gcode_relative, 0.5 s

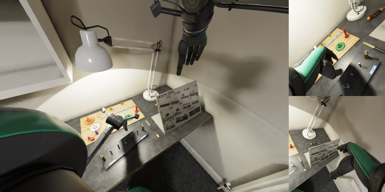R 489 86 524, 0 0 -100, 100 0 0, 96, tips 15 -12 123, 21 106 124, 4 106 125, -13 107 122, -28 104 102. L 366 338 112, 6 -9 -99, -73 -68 2, 20, tips 15 -22 124, 15 -72 126, 6 -44 74, -10 -40 66, -21 -39 59. Base. Camera 94 41 671, 69 38 -62, 47 -88 -2

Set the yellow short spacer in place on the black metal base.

T2 G91 G1 X22.9 Y72.1 Z-16.8 A0.4 B0.0 C1.9 S21.9
T2 M100 (thumb) 0.0 -1.1 0.0
